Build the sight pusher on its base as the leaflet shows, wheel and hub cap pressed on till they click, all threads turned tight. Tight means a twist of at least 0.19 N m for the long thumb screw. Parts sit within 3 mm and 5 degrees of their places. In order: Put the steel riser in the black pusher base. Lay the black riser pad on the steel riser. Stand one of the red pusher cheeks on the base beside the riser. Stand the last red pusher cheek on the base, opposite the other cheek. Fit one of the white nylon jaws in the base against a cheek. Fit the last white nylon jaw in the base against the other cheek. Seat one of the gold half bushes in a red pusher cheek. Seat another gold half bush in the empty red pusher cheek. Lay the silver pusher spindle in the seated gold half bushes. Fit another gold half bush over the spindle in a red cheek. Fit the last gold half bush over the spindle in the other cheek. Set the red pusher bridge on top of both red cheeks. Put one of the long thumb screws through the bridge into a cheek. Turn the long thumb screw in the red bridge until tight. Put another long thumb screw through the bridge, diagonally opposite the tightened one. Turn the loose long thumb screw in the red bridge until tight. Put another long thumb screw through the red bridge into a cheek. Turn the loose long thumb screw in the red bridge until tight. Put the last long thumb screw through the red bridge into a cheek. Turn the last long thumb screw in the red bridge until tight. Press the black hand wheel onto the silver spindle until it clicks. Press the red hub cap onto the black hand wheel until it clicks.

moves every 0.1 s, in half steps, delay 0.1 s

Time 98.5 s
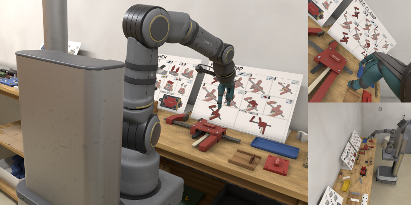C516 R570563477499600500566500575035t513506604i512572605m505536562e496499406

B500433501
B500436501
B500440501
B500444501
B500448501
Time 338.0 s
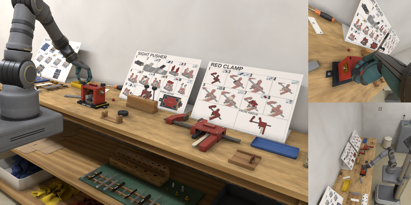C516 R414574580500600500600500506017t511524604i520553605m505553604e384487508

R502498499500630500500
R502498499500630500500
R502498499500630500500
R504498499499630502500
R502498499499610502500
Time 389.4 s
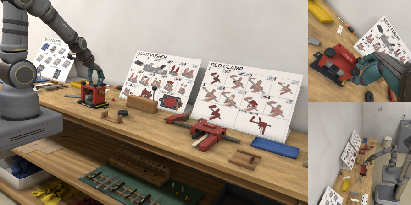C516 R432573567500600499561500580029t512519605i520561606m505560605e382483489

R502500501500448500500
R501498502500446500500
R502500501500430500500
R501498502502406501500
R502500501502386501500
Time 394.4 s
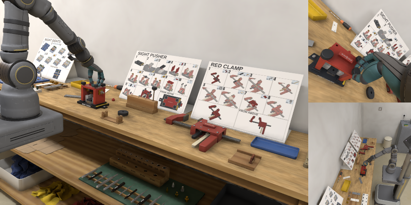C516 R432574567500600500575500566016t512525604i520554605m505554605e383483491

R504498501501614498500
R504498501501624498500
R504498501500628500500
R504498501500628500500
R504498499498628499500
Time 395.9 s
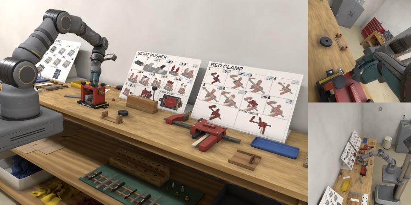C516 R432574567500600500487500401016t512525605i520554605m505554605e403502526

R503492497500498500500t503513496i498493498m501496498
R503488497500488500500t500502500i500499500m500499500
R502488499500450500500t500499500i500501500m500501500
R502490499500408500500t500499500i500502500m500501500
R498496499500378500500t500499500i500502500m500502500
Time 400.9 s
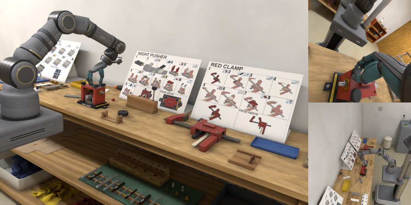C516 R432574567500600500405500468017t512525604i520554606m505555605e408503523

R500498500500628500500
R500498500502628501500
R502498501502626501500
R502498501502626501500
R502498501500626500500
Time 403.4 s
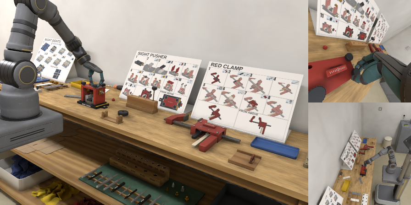C516 R432574567500600500596500471017t511524605i520553605m505553605e389487507

R502498501500630500500
R502498499499630502500t505521493
R502500499499628502500
R502500499499628502500
R502498499499626502500
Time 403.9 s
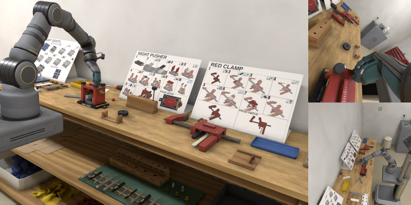C516 R432574567500600500529500404016t512524605i520553605m504554605e397498523

R502498501499596502500
R502498501499554502500
hold
Ri499490497m500490496
hold
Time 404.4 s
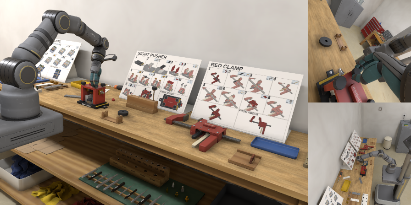C516 R432574567500600499486499401016t512525605i520554605m504554606e401503527

Rt503518494i498491497m500491496
R502494499t501508498i499496499m500496499
R502490499500496500500t500499500i499500500m500501500
R502490499500464500500t500499500i500501500
R501492498500420500500t500499500i500502500m500501500
R498496499502386501500t500498500i500503500m500502500
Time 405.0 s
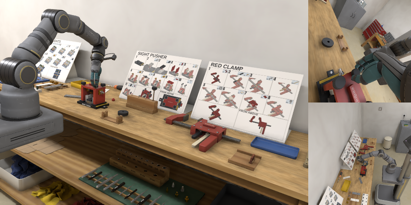C516 R433573567500600500498500400020t512523605i520555605m504556606e400502527

R498498499500372500500t500496500i500504500m500504500
R500498500500368500500t500495500i500504500
R500498500500366500500t501497500
R500498500500368500500m501501499
R501498498500368500500
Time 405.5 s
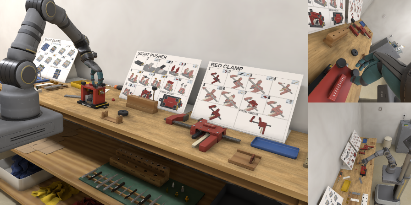C516 R432573567500600500582500443029t512518605i520560605m504560606e391491515

R501500498500370500500
R501500498500370500500
R501500498500380500500
R500498500502394501500
R500500500501406502500
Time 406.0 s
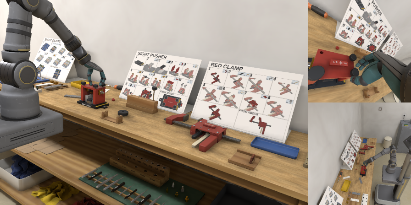C516 R432573567500600499593500537029t513518605i520560606m505560605e384484495

R502500501502420501500
R504498501502436501500
R504498501502446501500
R504498501500450500500
R504500499500448500500
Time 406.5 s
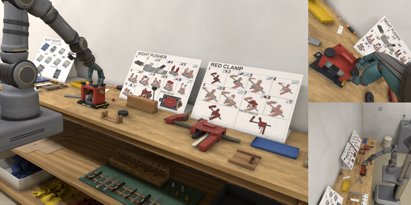C516 R432573567500600500560500580029t513518605i520560606m505560605e383483489

R502500501500444500500
R502500501500436500500
R501498502502428501500
R503498503502420501500
R501498502502404501500
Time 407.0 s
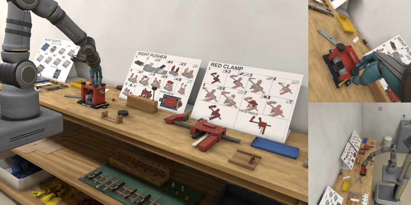C516 R432573567500600499517501598029t513518605i520560606m505560605e386483492

R501498502500386500500
R502500501500374500500
R502500501500368500500
R501502498500366500500
R501502498499366502500
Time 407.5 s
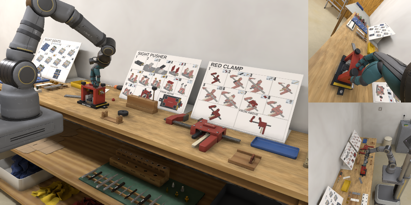C516 R432572567501600500434500575029t513518605i520560606m505560605e396488506

R501502498499368502500
R502500501499370502500
R500500500500370500500
R500500500498374499500
R500506500498398499500
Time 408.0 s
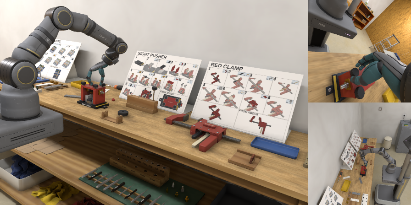C516 R432573567500600501401500483029t513518605i520560606m505560605e406500520

R500508500498428499500
R500508500500462500500
hold
hold
hold
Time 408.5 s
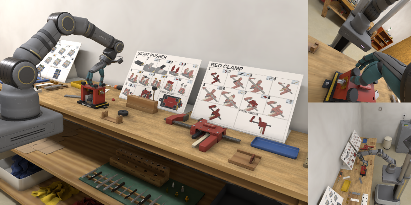C516 R432574567500600500418500443029t513518605i520560606m505560605e406504526

Rt500507500i500494500m500495500
R500500500500502500500
Ri500494500m500495500
R501500498500504500500t500506500i500499500m500495500
R502500499500506500500t500502499i500498499m500499500
R502500499500514500500t500509498i499495499m500497499
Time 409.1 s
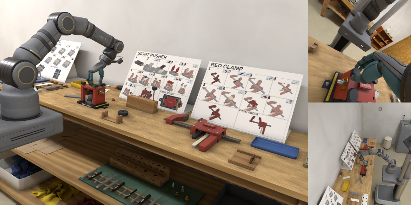C516 R432574567500600500416500445019t513523605i520556606m505555606e406504526

R502500501500548500500t501515495i499491498m500494497
R500500500500586500500e497476474
R500500500500614500500t502515495i499491497m500493497
R500498500500624500500
R502498501502626501500t503517494i498491497m499492497
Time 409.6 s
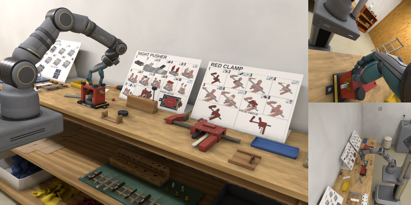C516 R432574567500600500400500494017t512525604i521554605m506554605e406501522

R502498501502626501500t503519494i497490497
R502498501502626501500t503520493m499491497
R500498500500624500500t503520493i498489497m500492497
R502498501500624500500
R502498501500624500500
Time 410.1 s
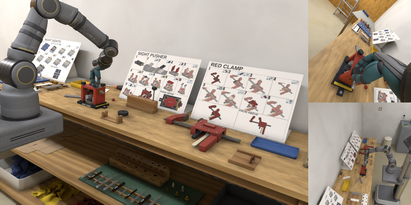C516 R432574567500600500439500580016t513525604i521554606m505554605e398490508

R502498501500624500500
R502498501500620500500
R502498501500598500500
R502498501501572498500
R502498501501554498500
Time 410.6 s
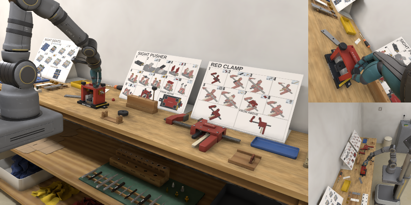C516 R432574567500600500523500597016t512525604i521553606m506554605e387484493

R502500501500548500500
R502498501500548500500
R501498502500548500500
R501498502500548500500
R501498502500546500500
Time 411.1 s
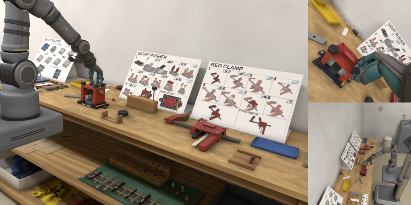C516 R432574567500600500557500582016t512525604i521553606m506554605e384483490

R502498501500546500500t505520493
R504498501500548500500
R504498501500558500500
R504498501500584500500
R504498501500608500500
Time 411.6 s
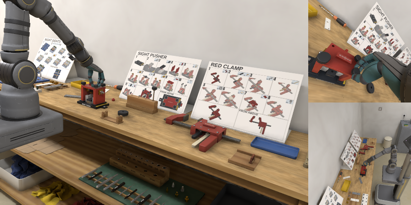C516 R432574567500600500587501549016t513525605i521553606m506554605e384483493

R503498503501622498500
R503498503498626499500
R504498501498628499500
R504498501498628499500e523538592
R502498501500628500500
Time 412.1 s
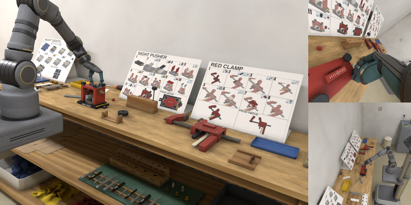C516 R432574567500600500590500457016t512524605i521553606m505553605e389488510

R502498501500626500500
R502498501499626502500
R502498501499626502500
R502498499499628502500t506521493
R502498499499612502500
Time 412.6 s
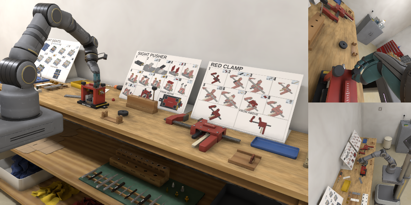C516 R432574567501600501526500403016t512525604i521553606m505554605e394497523

R502498499499572502500
hold
R502498499
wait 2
R502492499499498502500t503512497i498493498m500495498
R502488499499488502500t501502500i500499500m500499500
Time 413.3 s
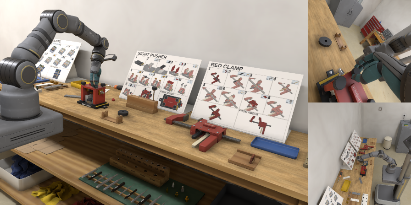C516 R432574567501600500485500401016t513525605i521553606m505554605e399502528

R502488499499452502500t500499500i500501500m500501500
R502492499499412502500t500499500i500502500m500501500
R500496500499382502500t500498499m500501499
R500500500499372502500t500498500i500503500m500502500
R498498499500370500500t500495500i500506500m500506500
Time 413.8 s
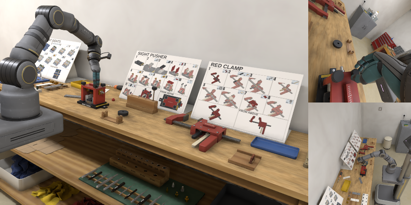C516 R432573567500600500538500407021t513522605i521556606m505556605e393495522

R501500498500370500500t499496500m500504500
R498498499500370500500i499503500m500502500
R501500498500370500500
R501498498500370500500
R501500498500372500500
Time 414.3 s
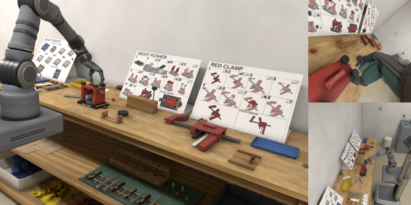C516 R432573567500600500596500473030t513518605i520561606m505560605e387487507

R501500498500380500500i500499499
R501500498499386502500
R502500501501404502500
R504498501502424501500
R504498501502442501500
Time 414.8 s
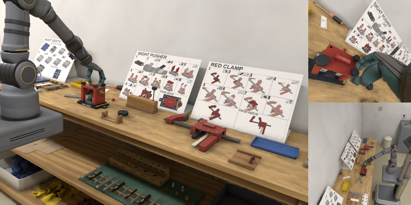C516 R432573567500600498580501560029t513518605i520560605m505560605e383483491

R504498501502450501500
R504498501500452500500
R504500501500448500500
R502500499500444500500
R502500501502438501500
